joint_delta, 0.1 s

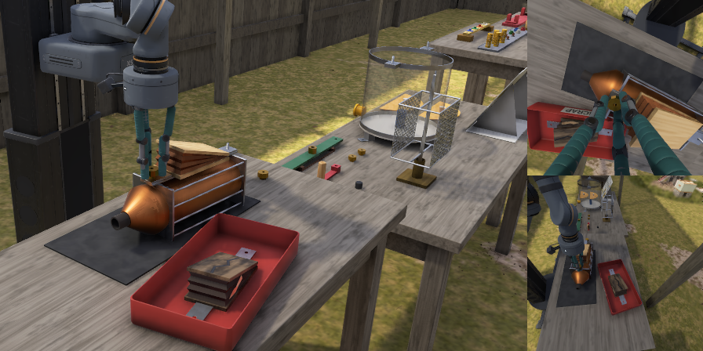R joints 19 34 31 128 -7 25 -114, 385 -289 144, 0 0 -100, -82 58 0, 26. Torso joints 840. Base. Camera 994 -1246 638, -33 85 -40, 92 39 6

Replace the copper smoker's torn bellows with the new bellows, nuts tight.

R467547506485497511723490 B500500500
